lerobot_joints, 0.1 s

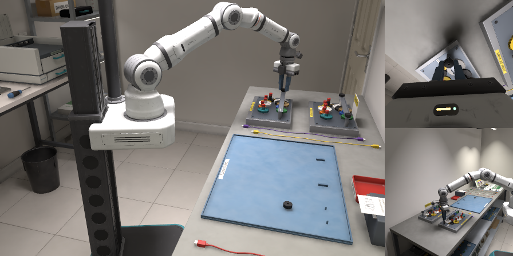R joints -27 59 57 0 65 167, 692 322 93, -1 0 -100, 64 -77 0, 23. Torso joints 552. Base. Camera 174 -1234 615, 5 91 -42, 100 -5 0
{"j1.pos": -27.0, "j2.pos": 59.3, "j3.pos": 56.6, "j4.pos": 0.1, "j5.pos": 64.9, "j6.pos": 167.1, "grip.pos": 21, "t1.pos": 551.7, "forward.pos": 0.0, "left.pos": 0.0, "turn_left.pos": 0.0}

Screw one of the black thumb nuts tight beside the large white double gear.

{"j1.pos": -27.1, "j2.pos": 59.0, "j3.pos": 57.2, "j4.pos": -0.2, "j5.pos": 64.2, "j6.pos": 166.8, "grip.pos": 35, "t1.pos": 551.8, "forward.pos": 0.0, "left.pos": 0.0, "turn_left.pos": 0.0}
